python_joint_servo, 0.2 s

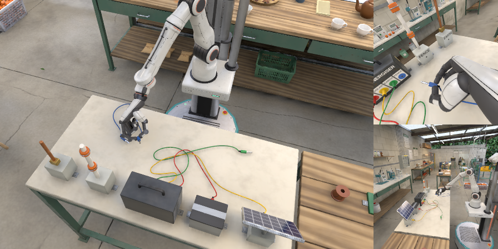R joints 29 15 121 -76 -22 144, 674 -182 929, 54 54 -65, 54 -81 -22, 0, tips 25 51 154, 27 80 156, 9 64 89, -14 61 80, -31 59 72. Torso joints 459. Base. Camera 1320 202 1985, -60 -14 -79, -26 97 3
arm.servo_j([0.508, 0.264, 2.107, -1.330, -0.379, 2.512])
arm.gripper.move(0.000)
arm.move_thumb(0.025, 0.051, 0.154)
arm.move_index(0.027, 0.080, 0.156)
arm.move_middle(0.009, 0.064, 0.089)
arm.move_ring(-0.014, 0.061, 0.080)
arm.move_little(-0.031, 0.059, 0.072)
torso.move(0.459)
base.move(0.000, 0.000, 0.000)

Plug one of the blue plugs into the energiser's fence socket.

arm.servo_j([0.394, 0.266, 2.089, -1.261, -0.210, 2.581])
arm.move_thumb(0.027, 0.065, 0.148)
arm.move_index(0.029, 0.066, 0.149)
arm.move_ring(-0.014, 0.062, 0.079)
arm.move_little(-0.030, 0.059, 0.072)
